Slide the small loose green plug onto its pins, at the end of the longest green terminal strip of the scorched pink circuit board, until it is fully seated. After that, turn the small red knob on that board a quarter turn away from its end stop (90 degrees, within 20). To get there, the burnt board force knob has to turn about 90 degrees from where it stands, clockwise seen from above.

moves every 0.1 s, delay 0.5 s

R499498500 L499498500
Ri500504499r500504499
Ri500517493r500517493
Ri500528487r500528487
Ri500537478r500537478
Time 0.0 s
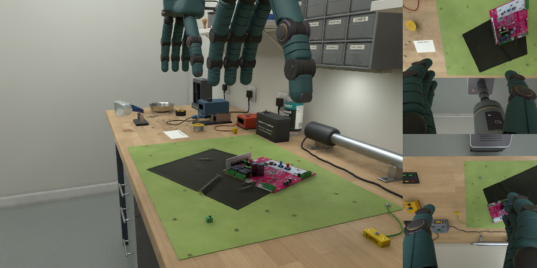C515 R524510389499600500466500594202t500381732i537616735m500616735r463616735e437368344 L487510505501600500535500406202t500620732i537383734m500383734r463383734e389370487

Ri500527482r500527482
Ri500520485r500520485
Ri500511491r500511491
hold
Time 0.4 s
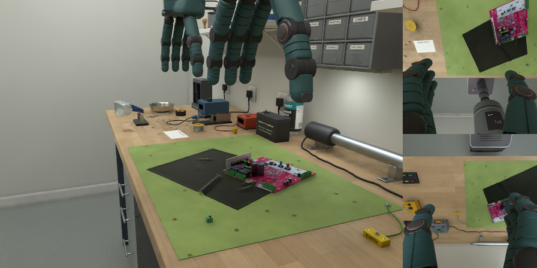C515 R524510389499600500466500594202t500381732i537632729m500616735r463632729e437368345 L487510505500600500535500406202t500620732i537383734m500383734r463383734e389370487

Rt500501500
R497501500t500506500m500494500
R496504500t500512500m500489500
R495508501t500511500m500489500
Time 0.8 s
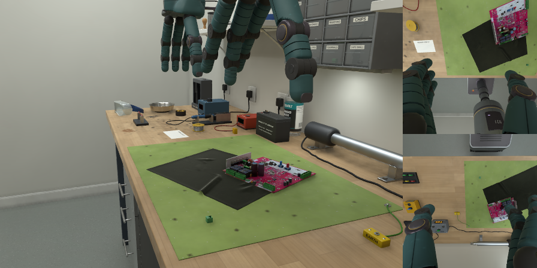C515 R524510389499600500466500594202t500380732i537662708m500616735r463662708e437368345 L487510505500600500535500406202t500620732i537383734m500383734r463383734e389370487

R494511502t500510499m500489499
R492516503t500507499m500489499
R490519504501500500500t500506500m500489500
R490520504t500506500m500488500
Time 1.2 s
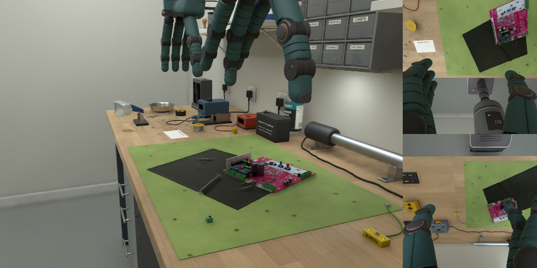C515 R524511389499600500466500594196t500386732i537664707m500610735r463664707e437368345 L487510505500600500535500406202t500620732i537383734m500383734r463383734e389370487

R490519504t500507500m500487500
R490519503t500508500m500488500
R490519504t500508500m500488500
R490520503501500500500t500508500m500487500
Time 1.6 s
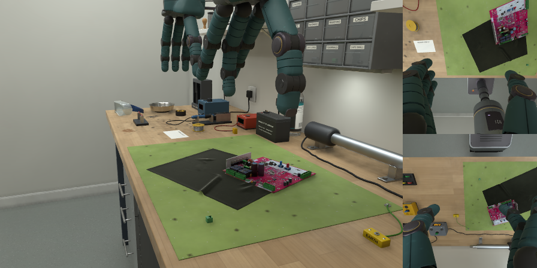C515 R521518390499600500466500594170t500397732i537664706m500596734r463664706e439369346 L487510505500600500535500406202t500620732i537383734m500383734r463383734e389370487

R490520504t500509500m500488500
R490520503t500509500m500488500
R490519504t500510500m500488500
R490519503501500500500t500510500m500488500
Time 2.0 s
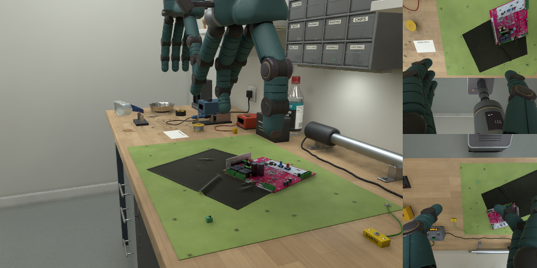C515 R518527392499600500466499594148t500405732i537664706m500581734r463664706e441371347 L487510505500600500535500406202t500620732i537383734m500383734r463383734e389370487

R490519503t500511500m500488500
R490520503t500511500m500488500
R490520504501501499500t500511500m500488497
R490520504t500510500m500488490
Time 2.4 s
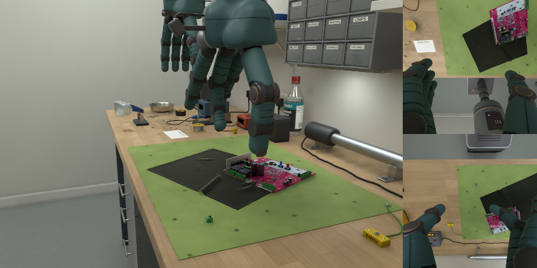C515 R514535394499600501466499594123t500415732i537664706m500566734r463664706e443373349 L487510505500600500535500406202t500620732i537383734m500383734r463383734e389370487

R490519503t500511500m500489485
R490519503501500500500t500511500m500488480
R490521503t500512500m500489486
R492521503t500512500m500490492
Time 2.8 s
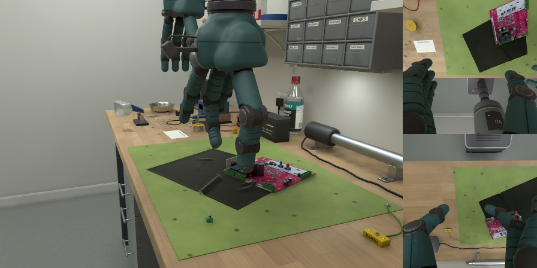C515 R511544395499600502466498594097t500427732i537664706m500552734r463664706e446376351 L487510505500600500535500406202t500620732i537383734m500383734r463383734e389370487

R492520503t500512494m500491497
R492520503t500513487m500489499
R493521502t500512482m500494499
R494521502t500512480m500495500
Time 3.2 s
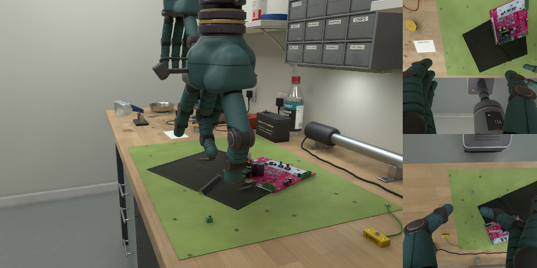C515 R507553397499600503467497594068t500439732i537664706m500535713r463664706e449379354 L487510506500600500535500406202t500620732i537383734m500383734r463383734e389370487

R495522501501500500500t500510486m500497500
R496521501t500508493
R497522500t500506499
R497520500t500505501e510516511
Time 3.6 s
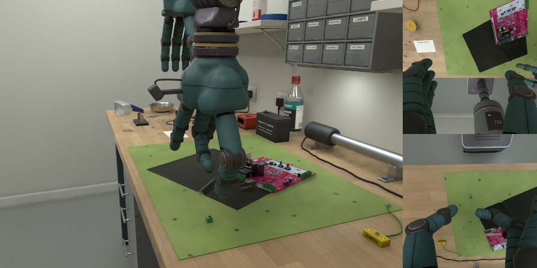C515 R505562398499600502467497594040t500456721i537664706m500524710r463664706e452384357 L487510506500600500535500406202t500620732i537383734m500383734r463383734e389370487

R498517499t500504501
R499513500t500507500
R499510500t500506500
R499508500t500505500
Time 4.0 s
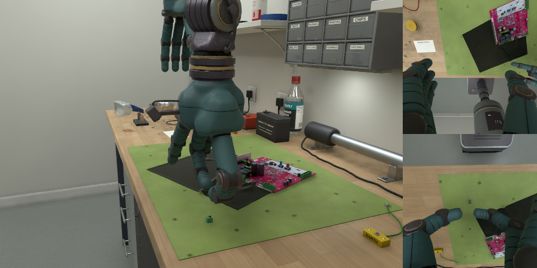C515 R503571399498600503467497594026t500467707i537664706m500521710r463664706e457389360 L487510505501600500535500406202t500620732i537383734m500383734r463383734e389370487

R499506499t500500499i500499501m500498499r500499501
R499503499t500502498i500493506m500494497r500493506
Rt500500499i500499500m500499500r500499500
Rt500503500i500496503m500497499r500496503
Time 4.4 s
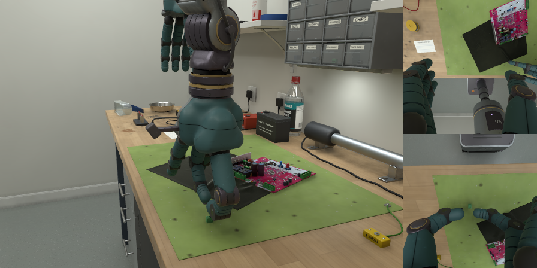C515 R503578399498600503467496594020t500473708i537664706m500521710r463664706e459394363 L487510506500600500535500406202t500620732i537383734m500383734r463383734e389370487

Rt500501502i500504496m500504502r500504496
Rt500501501m500503501
hold
Ri500502499r500502499
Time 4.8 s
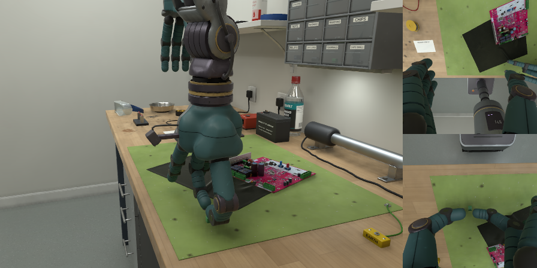C515 R503580399499600503467496594014t500475706i537660710m500518709r463660710e460395363 L487510506500600500535500406202t500620732i537383734m500383734r463383734e389370487

hold
R499497499
hold
hold
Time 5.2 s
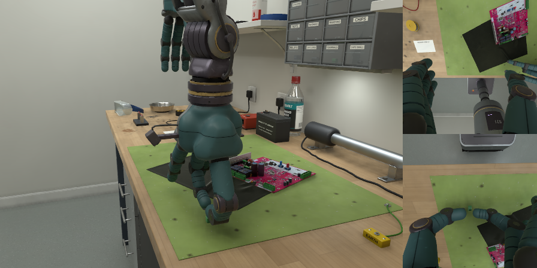C515 R503580399499600503467496594016t500476708i537663707m500521710r463663707e460395363 L487510506500600500535500406202t500620732i537383734m500383734r463383734e389370487

hold
R498499500
R498501500
R499503500
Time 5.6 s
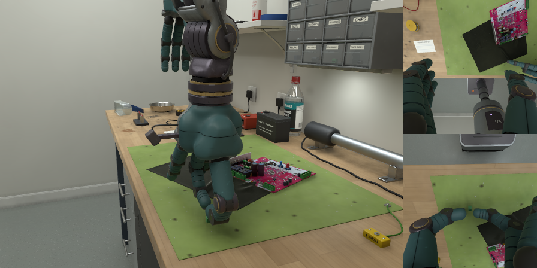C515 R503580398499600503467496594017t500476708i537664706m500521710r463664706e460395363 L487510506500600500535500406202t500620732i537383734m500383734r463383734e389370487

R499504500
R499504500
R499504500
R499504500
R499504500
R499504500
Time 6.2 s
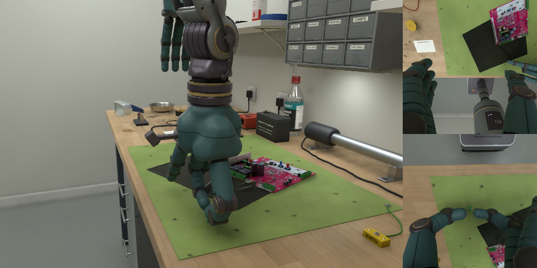C515 R503581399499600503467496594017t500476708i537664707m500521710r463664707e460396364 L487510506500600500535500406202t500620732i537383734m500383734r463383734e389370487

R499503500
R499502500
R499502499
R499502499
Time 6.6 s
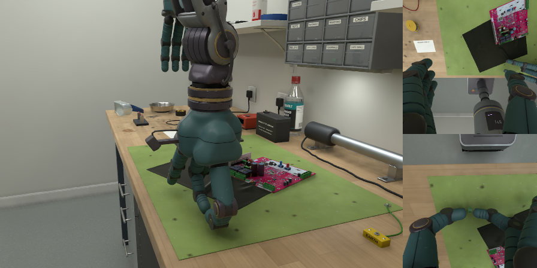C515 R503583399499600503467496594017t500476708i537664707m500521710r463664707e461398364 L487510506500600500535500406202t500620732i537383734m500383734r463383734e389370487

R499502499
R499498500
Rt500499501
hold
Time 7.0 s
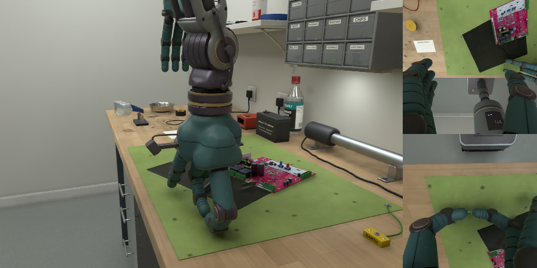C515 R503585399499600503467496594017t500476708i537664707m500521710r463664707e462399365 L487510506500600500535500406202t500620732i537383734m500383734r463383734e389370487

Rt500500501
hold
hold
R498495499t500504500m500497500
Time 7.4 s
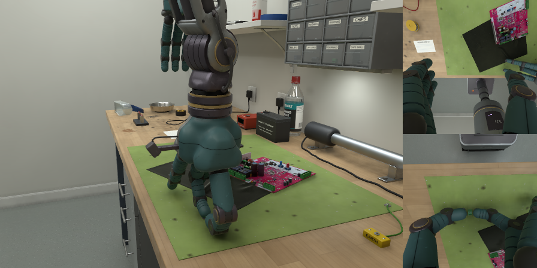C515 R503586399499600503467497594016t500476707i537664707m500521710r463664707e462399365 L487510505500600500535500406202t500620732i537383734m500383734r463383734e389370487

R499492500t500505500m500495500
R499493500t500505500
Rt500504500m500495500
Rt500504500m500495500
hold
Rt500504500m500495500
